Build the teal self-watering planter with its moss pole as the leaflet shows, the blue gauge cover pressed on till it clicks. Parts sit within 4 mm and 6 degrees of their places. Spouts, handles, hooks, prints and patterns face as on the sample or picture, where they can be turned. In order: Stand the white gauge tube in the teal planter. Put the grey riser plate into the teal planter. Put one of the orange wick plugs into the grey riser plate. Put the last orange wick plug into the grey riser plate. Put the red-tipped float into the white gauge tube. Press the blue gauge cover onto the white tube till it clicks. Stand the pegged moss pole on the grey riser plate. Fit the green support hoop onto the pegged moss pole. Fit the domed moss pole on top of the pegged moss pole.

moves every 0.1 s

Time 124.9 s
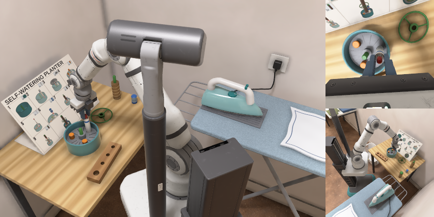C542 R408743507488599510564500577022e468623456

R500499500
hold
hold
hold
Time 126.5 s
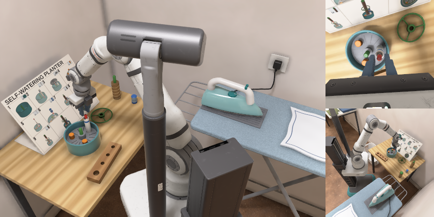C542 R408736507488599510564500577022e471620454

R515483520499503499500
R524493533498504498500
R530500539498504498500
R532507542498504498500
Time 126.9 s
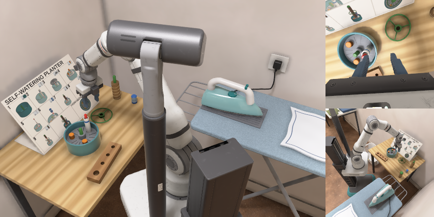C542 R417732519490599508567501574051e475620459

R532511542498505498500
R531517540498505498500
R531520540498505498500
R530523539499505498500
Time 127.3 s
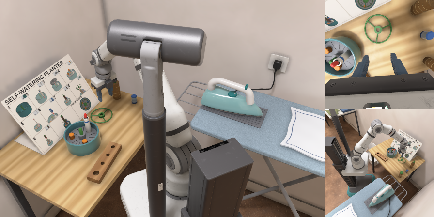C542 R430738535493600506572501569051e478626470

R529524539499505498500
R529524538498505498500
R530524539498505498500
R530524539498505498500
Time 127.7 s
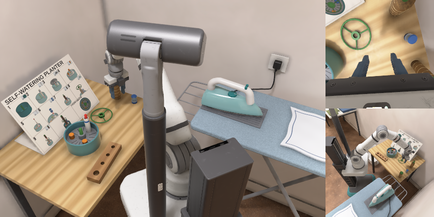C542 R443748551496600503577501564051e480635483

R529524538498504498500
R528523536498504498500
R526521533499504498500
R519515525500503498500
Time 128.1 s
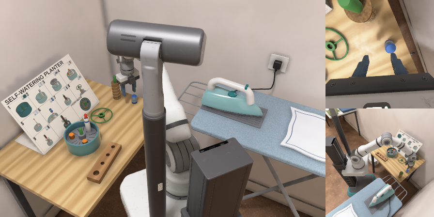C542 R453756564498600500580501560051e483646495

R512509516500502499500
R505504507
hold
R500500500
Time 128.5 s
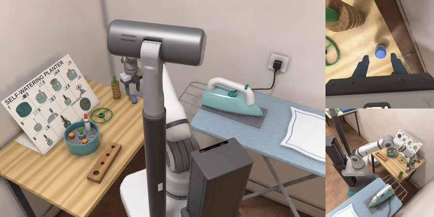C542 R458760570500600500582500558051e484650498

hold
hold
R500503500
R501507500
R501514500
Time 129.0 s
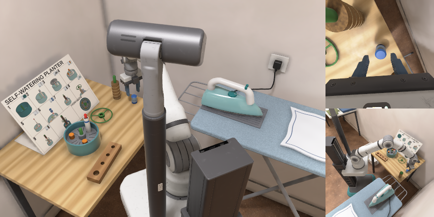C542 R458761570500600500582500558051e484650498

R501519500
R501522500
R502522500
R501518500
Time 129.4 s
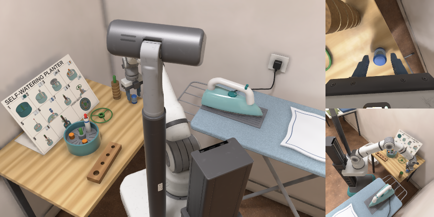C542 R458770570500600500582500558051e483655501

R500514500
R500507500
hold
hold
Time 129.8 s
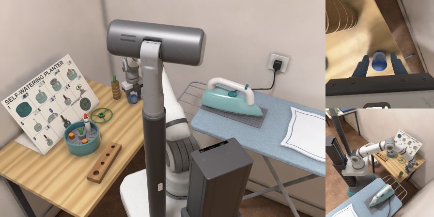C542 R458774571500600500582500558051e483657502

R500500500
R500500500500500500460
R500500500500500500460
R500499500500500500460
R500500500500500500460
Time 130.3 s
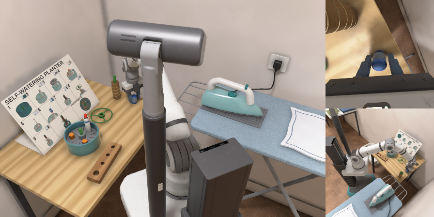C542 R458774571500600500582500558035e483657502

R500500500500500500461
hold
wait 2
R500494500
R500487499
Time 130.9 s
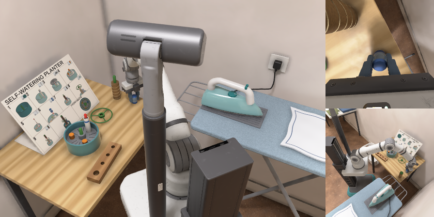C542 R458773571500600500582500558030e483657502

R497477496
R493471491501499500500
R486466481502498501500
R479465472502497502500
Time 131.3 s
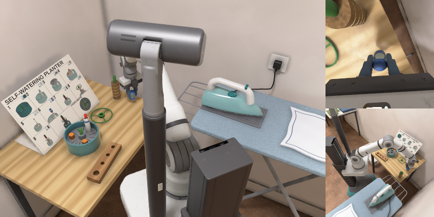C542 R456764568500600501581500558030e483648496

R474464466503496503500
R473465464503496503500
R473465464503496503500
R473464464503495503500
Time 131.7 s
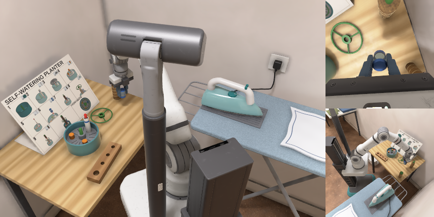C542 R446750555495600506578500562030e481634483

R472464464503495503500
R473465464503496503500
R473465464502496503500
R473467464502496503500
